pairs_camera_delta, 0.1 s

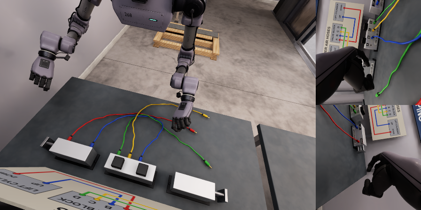R -553 -86 680, -57 73 37, 44 65 -62, 11, tips 15 28 109, 23 65 110, 5 44 74, -11 40 66, -27 37 59. L 123 121 680, 25 93 26, 71 -36 60, 12, tips 15 -28 108, 23 -65 110, 5 -43 74, -11 -40 66, -27 -38 60. Base. Camera 700, 9 -60 -79

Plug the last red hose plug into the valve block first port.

R: position x=+0 y=+0 z=+0 rotation rx=+0.1 ry=-0.1 rz=+0.0 grip=+1 thumb thumb_x=+0 thumb_y=+0 thumb_z=+0 index index_x=+0 index_y=+1 index_z=-1 middle middle_x=+0 middle_y=+0 middle_z=+0 ring ring_x=+0 ring_y=+0 ring_z=-1 little little_x=+0 little_y=+0 little_z=+0 | L: position x=+30 y=-6 z=+22 rotation rx=+1.3 ry=-4.9 rz=-8.1 grip=-1 thumb thumb_x=+0 thumb_y=+1 thumb_z=+0 index index_x=+1 index_y=+0 index_z=+0 middle middle_x=+0 middle_y=+0 middle_z=+0 ring ring_x=+0 ring_y=+0 ring_z=+0 little little_x=+0 little_y=+0 little_z=-1
